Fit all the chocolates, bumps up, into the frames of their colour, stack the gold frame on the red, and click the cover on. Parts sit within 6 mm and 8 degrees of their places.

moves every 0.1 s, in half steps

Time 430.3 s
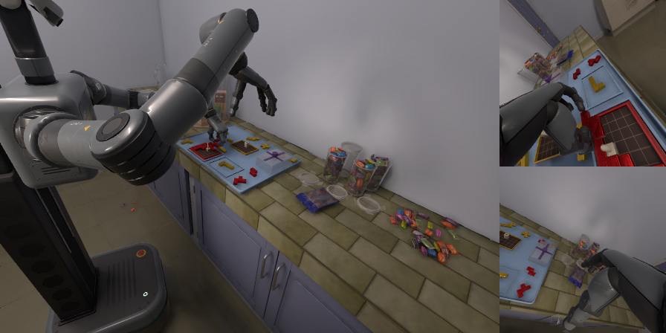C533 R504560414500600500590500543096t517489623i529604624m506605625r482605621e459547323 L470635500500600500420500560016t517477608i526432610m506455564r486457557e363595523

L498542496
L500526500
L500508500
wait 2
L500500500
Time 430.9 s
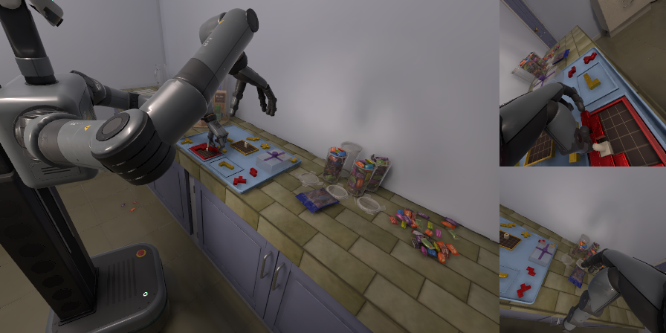C533 R504560414500600500590500543096t517489623i529604624m506605625r482605621e459546323 L470640499500600500421500561016t517477608i526432610m506455564r486457557e363597522

L502504501500498500500
L502508501
L500508500
L497508500
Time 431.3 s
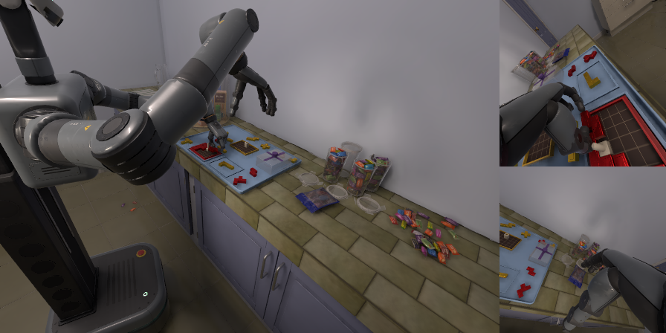C533 R504560414500600500590500543096t517489623i529604624m506605625r482605621e459546323 L470641500500600500420500560016t517477608i526432610m506455564r486457557e363597522

L495506504
L496506505
L498506503
L500506500
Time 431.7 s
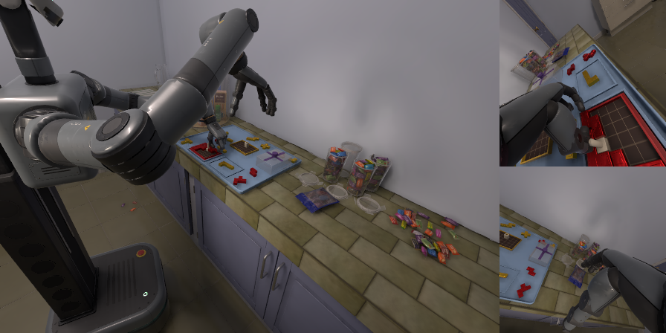C533 R504560414500600500590500543096t517489623i529604624m506605625r482605621e459546323 L470643500500600500420500560016t517477608i526432610m506455564r486457557e363598521

L503504502
L505502504
hold
hold
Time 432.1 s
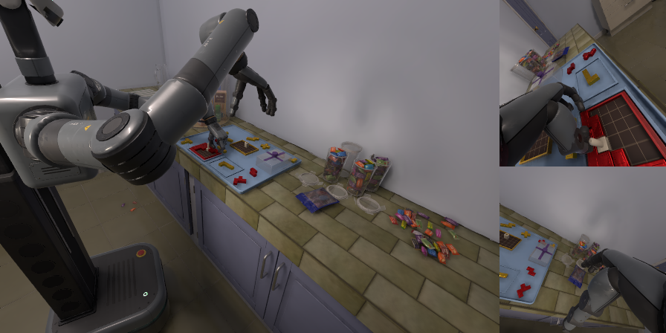C533 R504560414500600500590500543096t517489623i529604624m506605625r482605621e459546323 L470643501500600499420500560016t517477608i526432610m506455564r486457557e363598521

hold
Lt501496499i500505498
Lt500501500i500501500
Li500499500
Lt500502500i500498500
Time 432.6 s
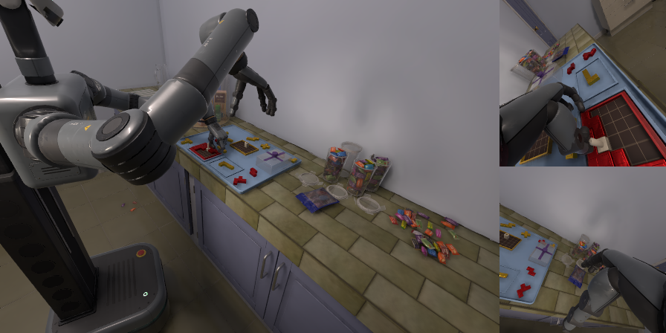C533 R504560414500600500590500543096t517489623i529604624m506605625r482605621e459546323 L470643501500600500420500560017t517478608i526432610m506455564r486457557e363598521

Lt500503500i500495500m500500501r500500501
Li500495500m500501505r500501504
L500500500i500497499m500500506r500502506
Lm500500506r500502507
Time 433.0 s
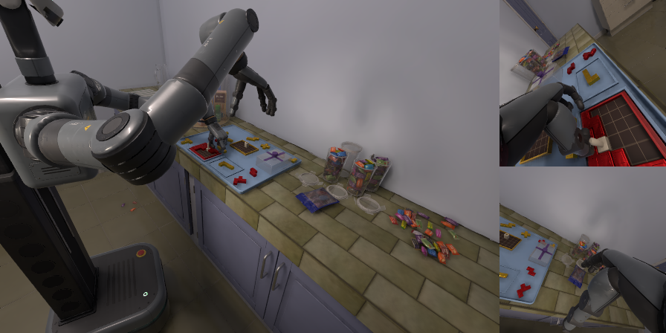C533 R504560414500600500590500543096t517489623i529604624m506605625r482605621e459546323 L470643501500600500420500560022t517480608i526427609m506456569r487459562e363598521

Lm500500506
hold
L500490500m500500503r500500501
L500472503500498500500r500500501
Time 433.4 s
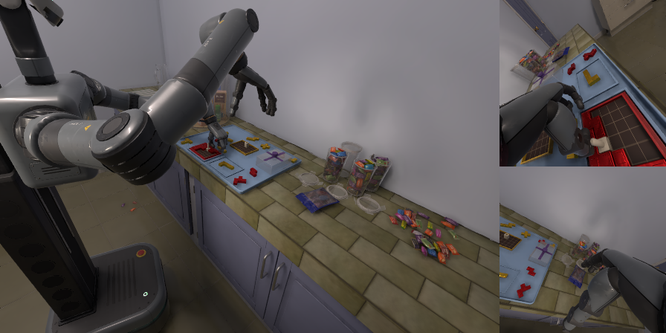C533 R504560414500600500590500543096t517489623i529604624m506605625r482605621e459547323 L470642501500600500420500560022t517481608i526427609m506456574r487460566e363598521

L501460516500488500500
L505462538500472500500
L507472562500456500500t500502499i500498500
L508484585501440498500
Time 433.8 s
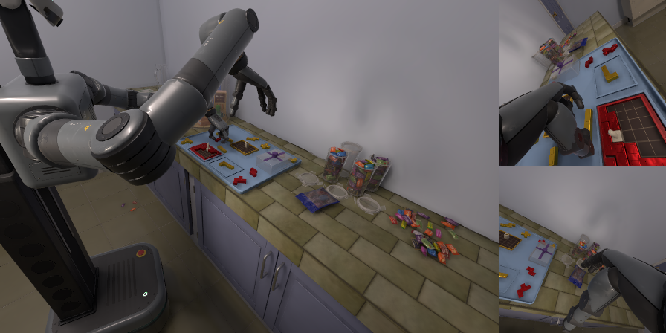C533 R504560414500600500590500543096t517489623i529604624m506605625r482605621e459546323 L472634511500600499407500538024t517482608i526426609m506456575r487460566e361595523

L508494597503430500500i500498500
L508498597502428501500
L509500600500428500500
L510502601501426498500
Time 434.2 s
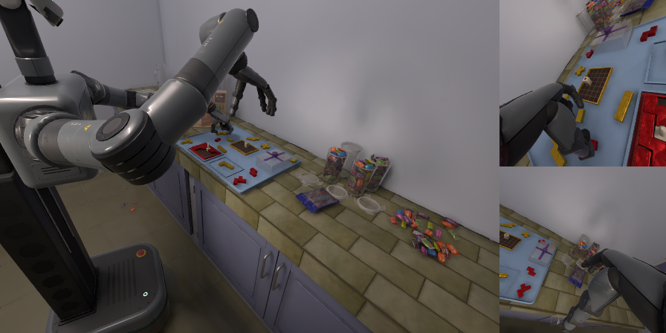C533 R504560414500600500590500543096t517489623i529604624m506605625r482605621e459546323 L473634533500600499401500484025t517482607i527425609m506456575r487460566e359595524

L510502601503426500500
L511502600503426500500
L509512593503432500500
L507522579503442500500
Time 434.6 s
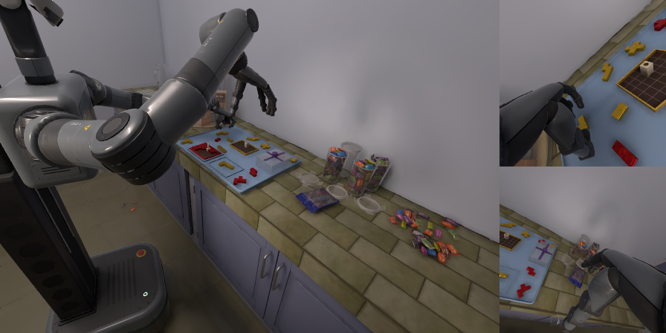C533 R504560414500600500590500543096t517489623i529604624m506605625r482605621e459546323 L476636554501600499423500436025t517482607i527425609m506456575r487460566e366597521

L506532556502458501500
L502536531502476501500e524506490
L502530511502490501500e509504494
L500516503
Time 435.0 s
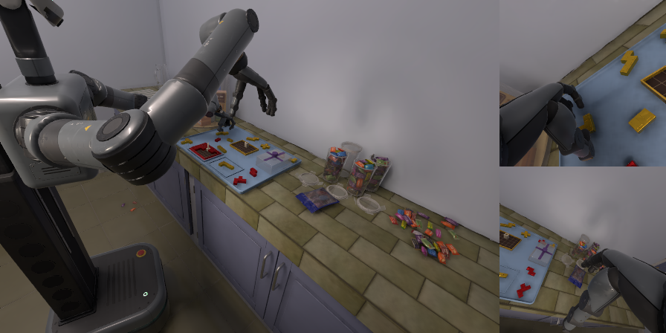C533 R504560414500600500590500543096t517489623i529604624m506605625r482605621e459547323 L476642560500600499434499425025t517482607i527425609m506456575r487460566e372598519

hold
hold
L498506499
L498512499
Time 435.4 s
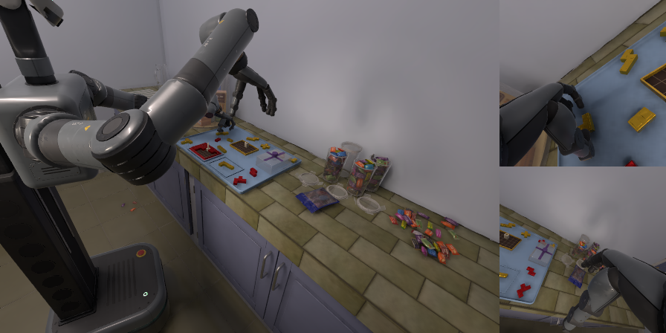C533 R504560414500600500590500543096t517489623i529604624m506605625r482605621e459547323 L476643560500600500434500425025t517482607i527425609m506456575r487460566e372598519

L500516500
L500514500
L500510500
L500506500
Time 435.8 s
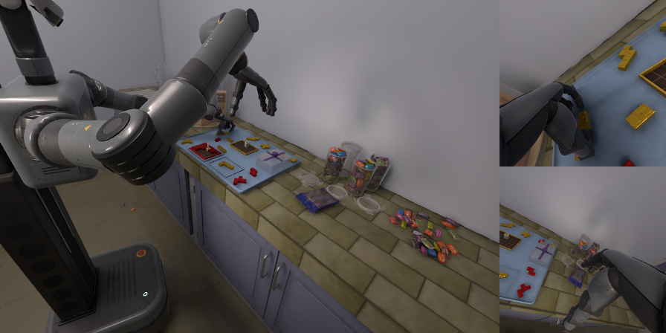C533 R504560414500600500590500543096t517489623i529604624m506605625r482605621e459547324 L476646560500600500434500425025t517482607i527425609m506456575r487460566e372599518

hold
hold
Lt501498500i500503500
L500500500t501496500i500505500
Lt500496500
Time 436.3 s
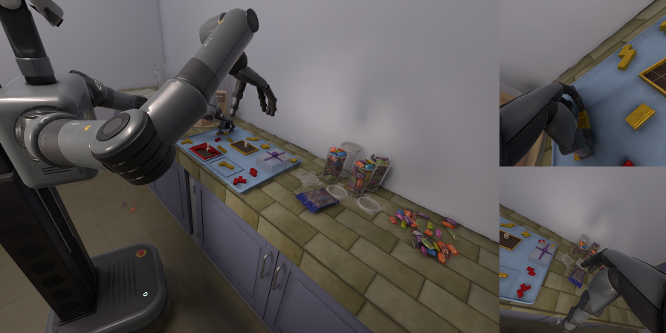C533 R504560414500600500590500543096t517489623i529604624m506605625r482605621e459547324 L477646560500600500434500425022t517481607i526428609m506456575r487460566e372599518

Lt500496500i500505500
Li500505500
Lt500501500i500501500
Lt500500499i500502499
Lt501496499i500504498m500500497r500500497
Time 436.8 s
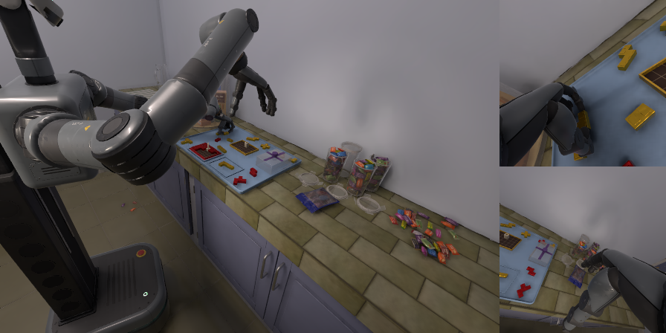C533 R504560414500600500590500543096t517489623i529604624m506605625r482605621e459547324 L477646560500600500434500425019t517479607i526431609m506456575r487460566e372599518

Lt501493499i500506497
Lm500500497r500500497
Lt501493499i500508498m500500497r500500497
Lm500500497r500500497
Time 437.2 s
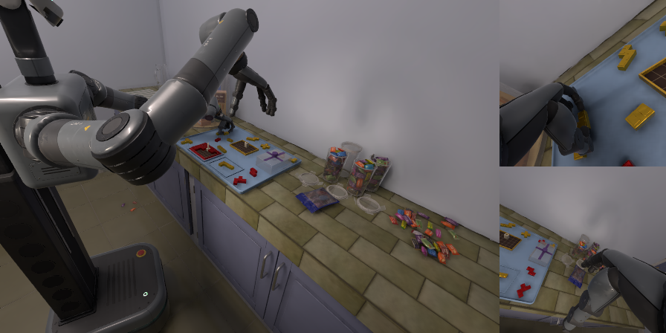C533 R504560414500600500590500543096t517489623i529604624m506605625r482605621e459547323 L477646560500600500434500425017t517477607i526432609m506456571r487460563e372599518

Lm500500497r500500497
L500498500t501493498m500500497r500500497
L500480500
L500458500m500500497r500499498
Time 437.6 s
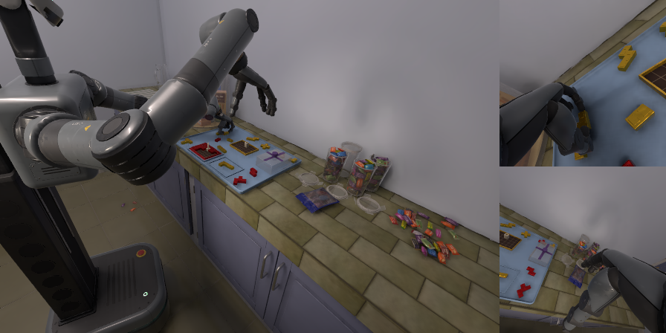C533 R504560414500600500590500543096t517489623i529604624m506605625r482605621e459547323 L476646560500600499434499425016t517477608i526432609m506456567r487459559e372599518

L500446500501504498500
L501446496500510500500
L504464491500524500500m500499498r500499499
L509486487500540500500
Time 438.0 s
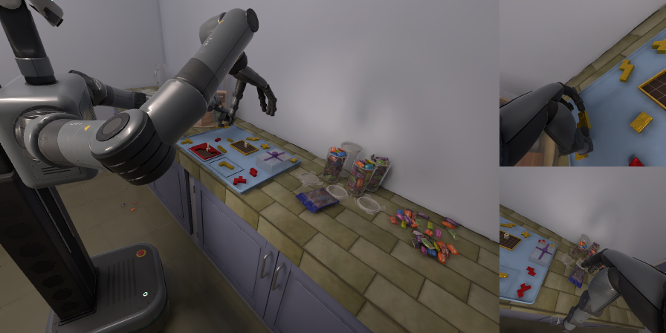C533 R504560414500600500590500543096t517489623i529604624m506605625r482605621e459547324 L477634559500600500427500431016t517477608i526432609m506456564r487458557e371595521

L512500484499556502500
L513500482500566500500
L511498481500564500500
L510500483500556500500
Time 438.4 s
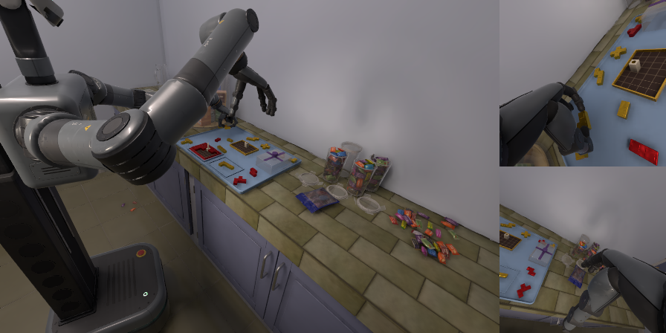C533 R504560414500600500590500543096t517489623i529604624m506605625r482605621e459547324 L479634556500600500406500465017t517477608i526432609m506455563r487458557e370593522

L507514488498540499500
L503532492500524500500
L501542496500512500500
L500540500
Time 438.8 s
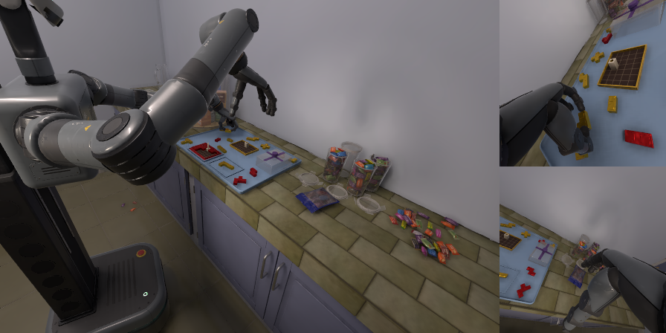C533 R504560414500600500590500543096t517489623i529604624m506605625r482605621e459547323 L481639553500600500400500491017t517477608i526432609m506455563r487458557e373594521

L500524500
L500508500
hold
hold
hold
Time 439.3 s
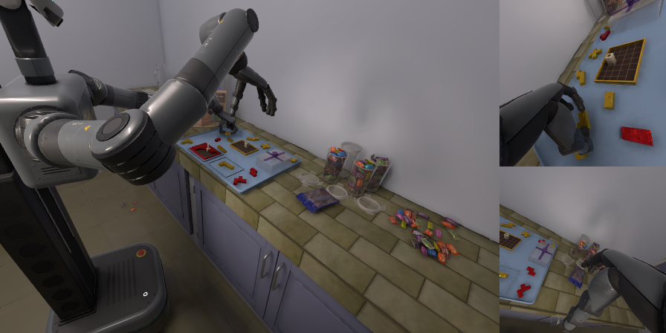C533 R504560414500600500590500543096t517489623i529604624m506605625r482605621e459547323 L481643553500600500400500491017t517477608i526432609m506455563r487458557e373595520

L500504500
L498508499
L498508499
L500506500
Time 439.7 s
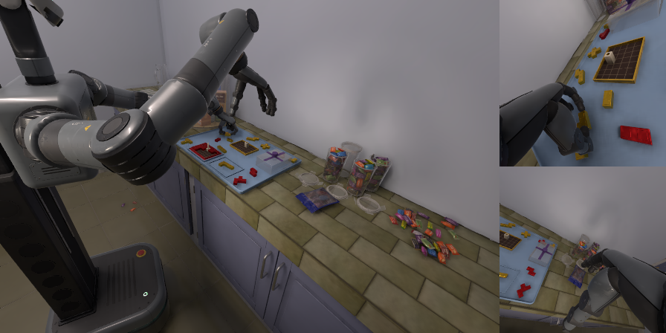C533 R504560414500600500590500543096t517489623i529604624m506605625r482605621e459547323 L481644553500600500400500491017t517477608i526432609m506455563r487458557e373595520

L500506500
L500504500
hold
hold
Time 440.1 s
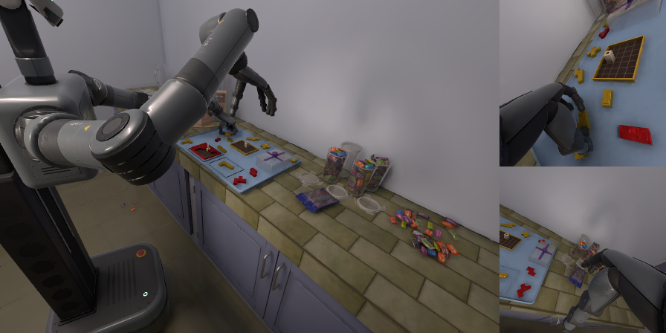C533 R504560414500600500590500543096t517489623i529604624m506605625r482605621e459547324 L481645553500600500400500491017t517477608i526432610m506455563r487458557e373595520

hold
Lt501497499i500504498
Lt500500501i500501500
Lt500501500i500499500
Lt500502500i500498500
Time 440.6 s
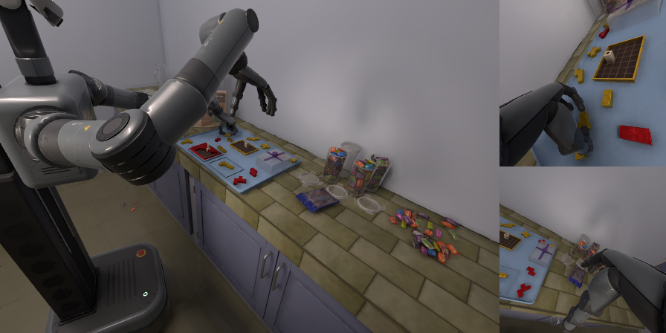C533 R504560414500600500590500543096t517489623i529604624m506605625r482605621e459547323 L481645553500600500400500491017t517477608i526432610m506455563r487458557e373595520

Lt500503500i500497500
Lt500503500i500496500
Li500496500m500501505r500501504
Lm500502507r500501505
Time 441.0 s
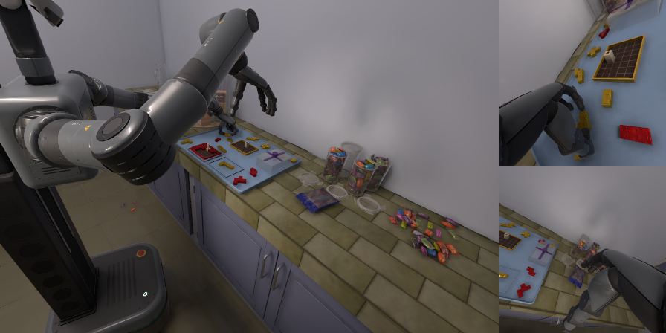C533 R504560414500600500590500543096t517489623i529604624m506605625r482605621e459547324 L481645553500600500400500491022t517480608i526427610m506455565r487458558e373596520

Lm500502508r500501505
Li500500499m500500506r500501505
Lm500499504r500501505
hold
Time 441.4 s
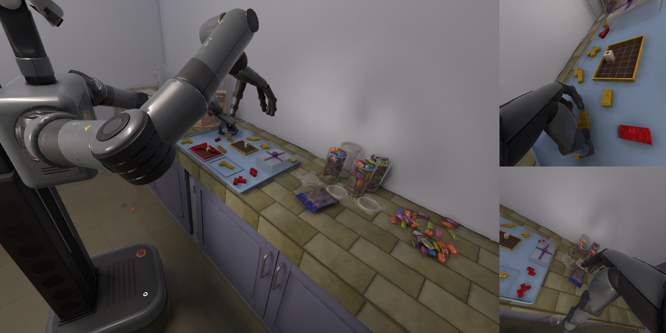C533 R504560414500600500590500543096t517489623i529604624m506605625r482605621e459547324 L481645553500600500400500491022t517481608i526427609m506457573r487460564e373596520

L500490500e498490506
L500472500500498500500m500500501
L500460500500490500500
L501458498500478500500
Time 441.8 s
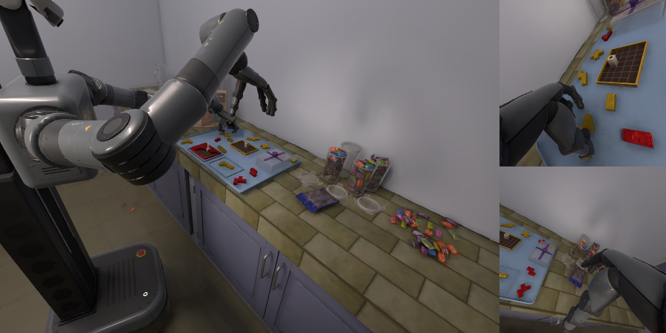C533 R504560414500600500590500543096t517489623i529604624m506605625r482605621e459547324 L481640553500600500401500488023t517481608i526427609m506456575r487460567e372593521

L501464498500464500500t501495499i500505500
L501476498500450500500
L501488498500438500500t500496500i499505500
L501496498500434500500t500498500i500504500
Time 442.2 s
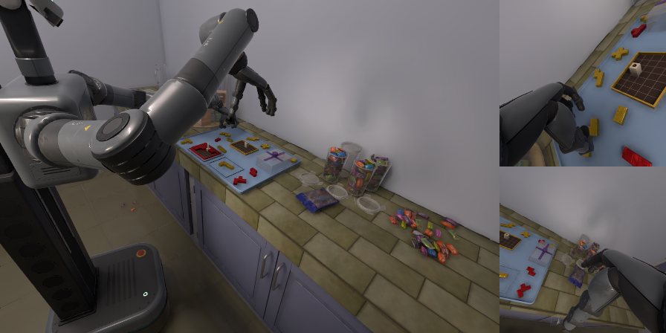C533 R504560414500600500590500543096t517489623i529604624m506605625r482605621e459547324 L481635553500600500411500454016t518476607i526432609m506456575r487460567e371594521

L501500498500432500500
L503500500502432501500t500498500i500501500
L504500498502432501500t500501500i500501500
L504500498501434498500t500498499i500504499m500500498r500500498
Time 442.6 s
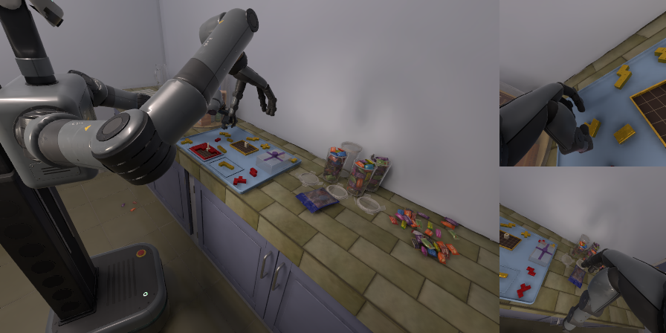C533 R504560414500600500590500543096t517489623i529604624m506605625r482605621e459547324 L481635553500600500441500419013t517475608i526434609m506456575r487460567e378597517

L501502498501434498500t500501500i500501500m500500501r500500501
L500502500502432501500t500497499i500502499m500500499r500500499e558490468
L501508498502438501500t500499501i500498501m500500501r500500501
L501518498502448501500i500498501
